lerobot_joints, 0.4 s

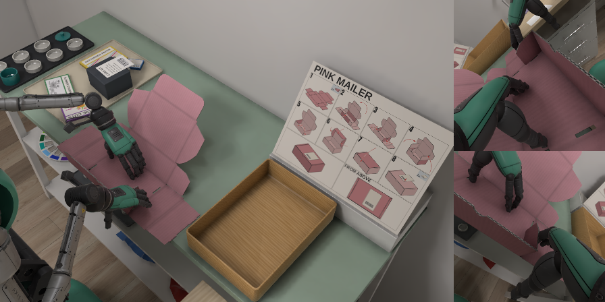R joints -9 26 -32 120 -9 -69 44, 354 -120 833, -1 0 -100, 100 -2 -1, 96, tips 15 -12 123, 21 105 124, 4 106 125, -12 107 122, -28 104 102. L joints 41 20 -54 65 79 -64 -72, 467 32 815, 0 -3 -100, 6 100 -3, 96, tips 15 10 123, 21 -106 124, 4 -106 125, -13 -107 122, -28 -104 102. Torso joints 368. Base. Camera -13 -837 1947, 49 44 -75, 67 -74 0
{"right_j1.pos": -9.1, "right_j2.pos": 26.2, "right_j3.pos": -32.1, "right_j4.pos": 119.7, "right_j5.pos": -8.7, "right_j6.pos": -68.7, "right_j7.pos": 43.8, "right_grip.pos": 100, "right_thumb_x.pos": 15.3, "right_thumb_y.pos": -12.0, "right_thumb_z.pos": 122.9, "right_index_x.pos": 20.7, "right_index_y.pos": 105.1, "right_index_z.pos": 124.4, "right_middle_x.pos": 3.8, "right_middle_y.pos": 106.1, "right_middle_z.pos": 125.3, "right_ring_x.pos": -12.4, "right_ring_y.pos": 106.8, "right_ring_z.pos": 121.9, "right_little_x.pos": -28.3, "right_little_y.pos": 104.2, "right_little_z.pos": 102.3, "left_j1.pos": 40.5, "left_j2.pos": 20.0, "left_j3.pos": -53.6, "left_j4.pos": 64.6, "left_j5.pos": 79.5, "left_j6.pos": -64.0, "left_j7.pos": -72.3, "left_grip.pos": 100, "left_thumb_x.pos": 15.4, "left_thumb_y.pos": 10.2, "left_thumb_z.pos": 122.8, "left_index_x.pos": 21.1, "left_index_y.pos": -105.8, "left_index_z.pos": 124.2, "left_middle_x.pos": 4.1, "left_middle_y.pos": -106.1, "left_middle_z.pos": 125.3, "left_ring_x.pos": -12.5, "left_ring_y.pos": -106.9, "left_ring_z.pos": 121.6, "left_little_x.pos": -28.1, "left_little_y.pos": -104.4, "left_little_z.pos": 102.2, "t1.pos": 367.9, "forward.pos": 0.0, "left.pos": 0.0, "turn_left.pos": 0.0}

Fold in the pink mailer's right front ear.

{"right_j1.pos": -6.7, "right_j2.pos": 20.2, "right_j3.pos": -35.9, "right_j4.pos": 120.8, "right_j5.pos": -12.6, "right_j6.pos": -75.7, "right_j7.pos": 42.9, "right_grip.pos": 100, "right_thumb_x.pos": 14.9, "right_thumb_y.pos": -12.6, "right_thumb_z.pos": 122.5, "right_index_x.pos": 21.7, "right_index_y.pos": 106.1, "right_index_z.pos": 123.4, "right_middle_x.pos": 3.8, "right_middle_y.pos": 106.3, "right_middle_z.pos": 125.3, "right_ring_x.pos": -12.4, "right_ring_y.pos": 107.0, "right_ring_z.pos": 121.8, "right_little_x.pos": -27.7, "right_little_y.pos": 104.4, "right_little_z.pos": 101.9, "left_j1.pos": 40.8, "left_j2.pos": 19.5, "left_j3.pos": -54.5, "left_j4.pos": 62.9, "left_j5.pos": 78.5, "left_j6.pos": -64.2, "left_j7.pos": -72.1, "left_grip.pos": 90, "left_thumb_x.pos": 16.0, "left_thumb_y.pos": 6.6, "left_thumb_z.pos": 123.4, "left_index_x.pos": 21.1, "left_index_y.pos": -105.7, "left_index_z.pos": 124.2, "left_middle_x.pos": 5.9, "left_middle_y.pos": -92.9, "left_middle_z.pos": 127.5, "left_ring_x.pos": -12.6, "left_ring_y.pos": -106.9, "left_ring_z.pos": 121.5, "left_little_x.pos": -28.1, "left_little_y.pos": -104.4, "left_little_z.pos": 102.2, "t1.pos": 367.6, "forward.pos": 0.2, "left.pos": 0.1, "turn_left.pos": 0.0}
